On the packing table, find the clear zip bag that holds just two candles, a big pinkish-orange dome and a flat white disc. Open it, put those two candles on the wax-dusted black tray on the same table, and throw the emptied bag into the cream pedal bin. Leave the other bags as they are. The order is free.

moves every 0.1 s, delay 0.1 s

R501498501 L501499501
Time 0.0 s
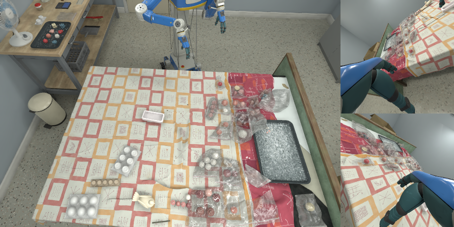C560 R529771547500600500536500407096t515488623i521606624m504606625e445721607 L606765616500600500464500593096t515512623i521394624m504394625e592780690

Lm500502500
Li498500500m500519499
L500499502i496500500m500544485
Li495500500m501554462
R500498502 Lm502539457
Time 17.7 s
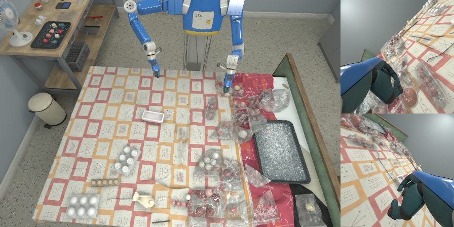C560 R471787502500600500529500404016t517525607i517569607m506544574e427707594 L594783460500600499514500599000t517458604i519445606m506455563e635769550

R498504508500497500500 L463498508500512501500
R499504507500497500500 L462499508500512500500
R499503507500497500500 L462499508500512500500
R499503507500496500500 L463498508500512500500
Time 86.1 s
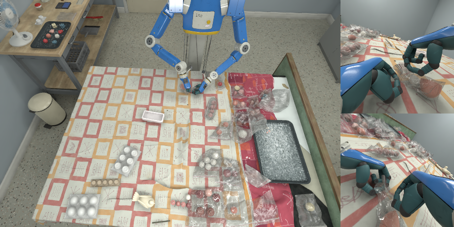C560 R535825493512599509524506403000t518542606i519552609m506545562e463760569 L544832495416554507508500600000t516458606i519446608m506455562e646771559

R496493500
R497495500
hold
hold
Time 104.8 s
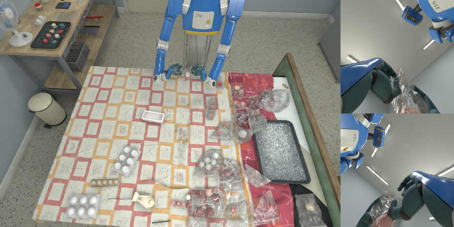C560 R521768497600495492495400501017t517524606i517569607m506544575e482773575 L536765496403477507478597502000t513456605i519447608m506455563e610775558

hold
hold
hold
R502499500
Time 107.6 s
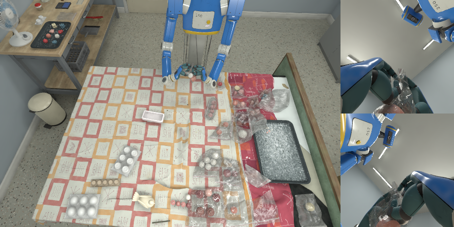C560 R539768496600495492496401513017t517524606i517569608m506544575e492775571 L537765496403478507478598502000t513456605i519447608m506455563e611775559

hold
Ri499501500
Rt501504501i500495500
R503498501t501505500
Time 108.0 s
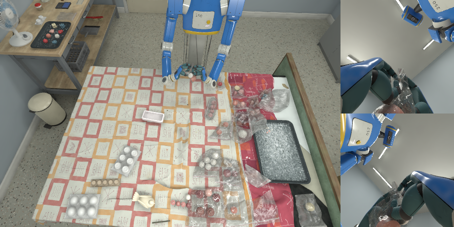C560 R539767496600495492496401513018t517524606i517570608m506544575e492775571 L537765496403478507478598502000t513456605i519447608m506455563e611775559

R504498501i501495500
Ri501494500
R504498501t500498500
Rt499497500
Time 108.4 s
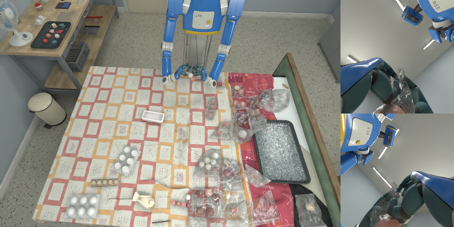C560 R539767496600495492496401513011t518527606i518564608m506544575e492775571 L537765496403478507478598502000t513456605i519447608m506455563e611775559

Rt500506498i501493496m500500498
Rt501515495i502487493m500500497
Rt502521492i504483490m500500497
Rt502517493i503487493m500500497
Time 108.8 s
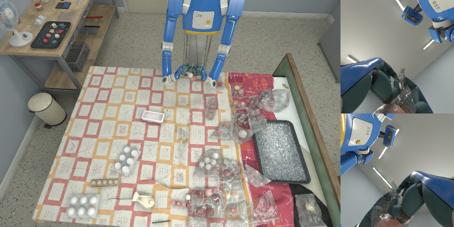C560 R539768496600495492496401513004t518531604i519557605m506544573e492775571 L537765496403478507478597502000t513456605i519447608m506455563e611775558

Rt501512495i502490496m500500497
Rt501512495m500500497
Rt501513494i502488495m500500497
Rt502514493i503487494m500500497
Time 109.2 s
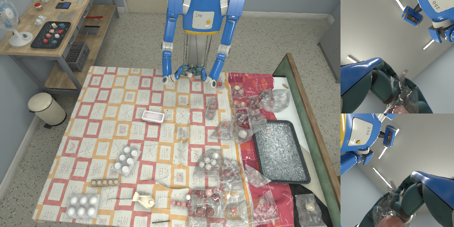C560 R539767496600495492496401513000t518539603i520552604m506544569e492775571 L537765496403478507478597502000t513456605i519447608m506455563e610775558

Rt502515492i503486492m500500497
Ri503485491m500500497
Rt502516490m500500497
R500498501m500501498
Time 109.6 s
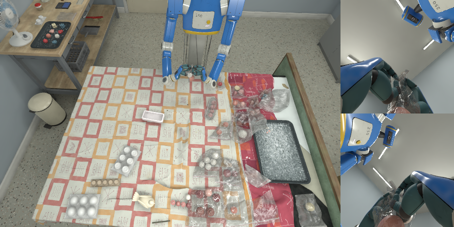C560 R539767496600495492496401513000t518539604i519552605m507544565e492775571 L537765496403478507478597502000t513456605i519447608m506455563e610775558

R498498501m500501498
R496497501i503484490
R494497501t502517490e493498499
R494498502
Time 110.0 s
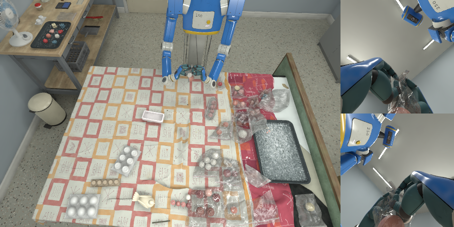C560 R538767496600495493496401513000t518539605i520552606m507545563e491775571 L536765496403478507478597502000t513456605i519447608m506455563e610775558

R494498502t502518489i503484489
hold
hold
Ri503483489
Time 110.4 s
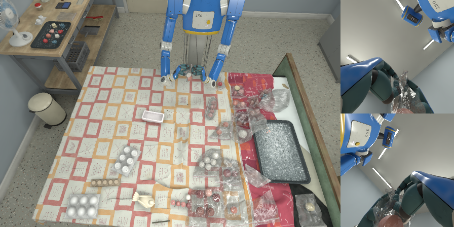C560 R536767496600495493496401513000t518539606i520552607m507545562e489774571 L536765496403478507478597502000t513456605i519447608m506455563e610775558

hold
hold
Rt503519488i504483488
hold
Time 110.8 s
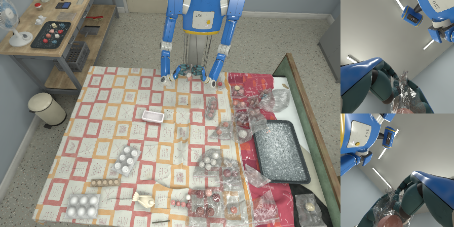C560 R536767496600495493496401513000t518538606i520551607m507545562e489774571 L536765496403478507478597502000t513456605i519447608m506455563e610775558

hold
hold
R497498502
R494497502
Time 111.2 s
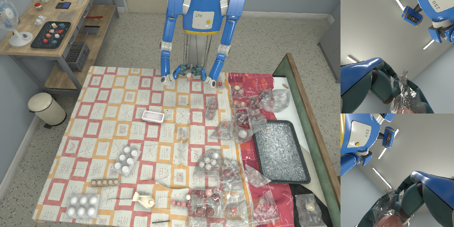C560 R536767496600495493496401513000t518538606i519551607m507545562e489774571 L536765496403478507478597502000t513456605i519447608m506455563e610775558

R492497502
R493497501
R496498501
hold
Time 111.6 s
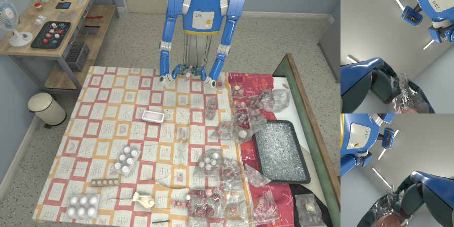C560 R533766497600495493496401513000t518538606i519551607m507545562e488774571 L536765496403478507478597502000t513456605i519447608m506455563e610775558

hold
hold
hold
hold
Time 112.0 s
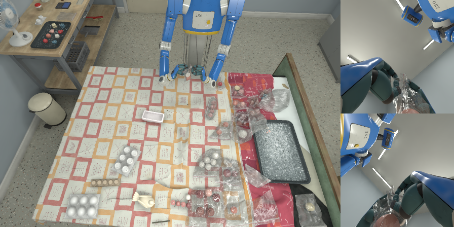C560 R533766497600495493496401513000t518538606i519551607m507545562e488774571 L536765496403478507478597502000t513456605i519447608m506455563e610775558

R498498501
R495497501
R493497501
R493497502
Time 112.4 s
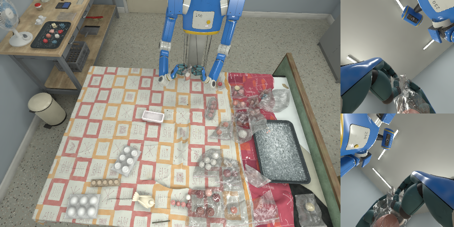C560 R531766497600495493496401513000t518538606i519551607m507545562e487774571 L536765496403478507478597502000t513456605i519447608m506455563e610775558

hold
R499499501
Rt503520486
hold
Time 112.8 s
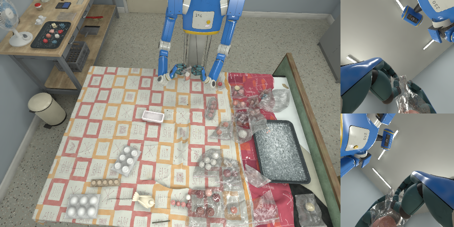C560 R529766497600495492496401513000t517537607i519550607m507545562e487774572 L536765496403478507478597502000t513456605i519447608m506455563e610775558

Rt503521486
Ri504484488
hold
hold
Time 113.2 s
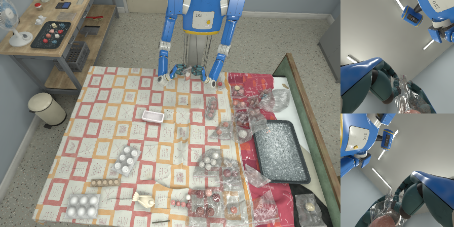C560 R530766497600494493495401513000t516538607i519550607m507545562e487774572 L536765496403478507478597502000t513456605i519447608m506455563e610775559

Rt504521486
Ri504483488
hold
hold
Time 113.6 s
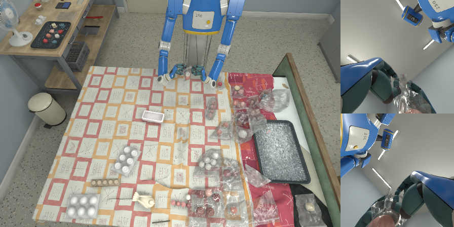C560 R530766497600495493496401513000t516537607i519550607m507545562e487774571 L536765496403478507478597502000t513456605i519447608m506455563e610775558

hold
hold
hold
R499498501
R497498501
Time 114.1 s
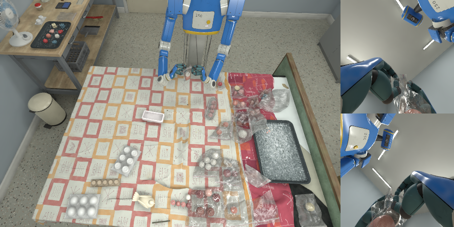C560 R529766497600495493496401513000t516537607i519550607m507545562e487774572 L536765496403478507478597502000t513456605i519447608m506455563e610775558

R496498502
R495498502
R497498501
hold
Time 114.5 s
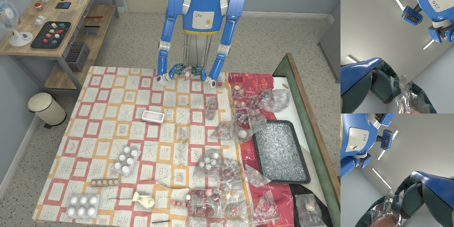C560 R528766497600495493496401513000t516537608i519550607m507545562e486774572 L536765496403478507478597502000t513456605i519447608m506455563e610775558

hold
hold
hold
R498498501
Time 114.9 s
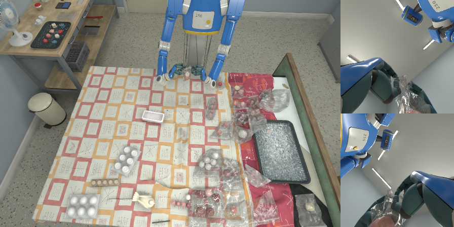C560 R528766497600495493496401513000t516537608i519550607m507545562e486773572 L536765496403478507478597502000t513456605i519447608m506455563e610775558

R495498501
R494498502
R494498502i504483487
R496498501
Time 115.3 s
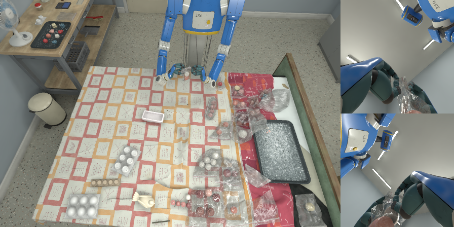C560 R526765497600495493496401513000t516538607i519550607m507545562e485773572 L536765496403478507478597502000t513456605i519447608m506455563e610775558

hold
hold
hold
hold
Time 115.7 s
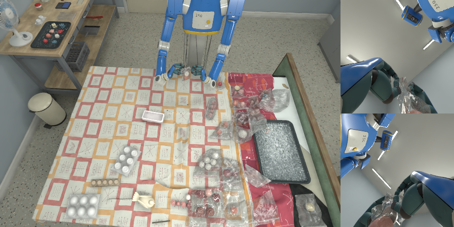C560 R525765497600495493496401513000t516538607i519550607m507545562e485773572 L536765496403478507478597502000t513456605i519447608m506455563e610775558

R498498502
R497499502
R496499501
R495499501
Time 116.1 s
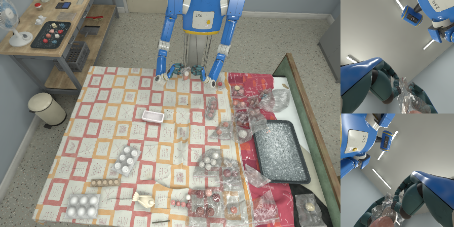C560 R525765497600495493496401513000t516538608i519550607m507545562e485773572 L536765496403478507478597502000t513456605i519447608m506455563e610775558

Rt505522485
Ri504483487 Li504517487
hold
hold
L502499501507500498500
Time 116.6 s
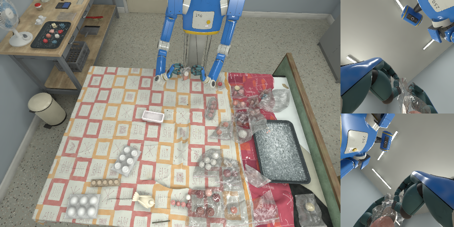C560 R524765497600495493496401513000t515538608i519550607m507545562e484773572 L535765496403478507478597502000t513456605i519447608m506455563e610775558

L501499501515500496500
L500499502519500495500
L499498502519499495500
L499499501519499495500
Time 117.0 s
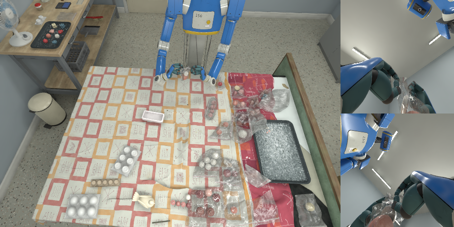C560 R524765497600495492496401513000t515538608i519550607m507545562e484773572 L535765496402483503484596522000t513456605i519447608m506455563e613779568

L499500501519499495500
L499500501519499496500e512505520
L500499502518499496500
L501498502518499495500
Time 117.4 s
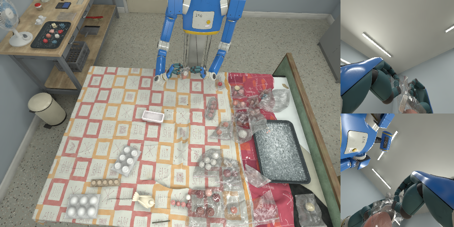C560 R523766497600495493496401513000t515538608i519550607m507545562e484773572 L533766496401490498490588547000t513456605i519447608m506455563e617781577

L501498502519499495500
L501499501519499495500
R501498501 L501499501519499495500
L501499501518499495500
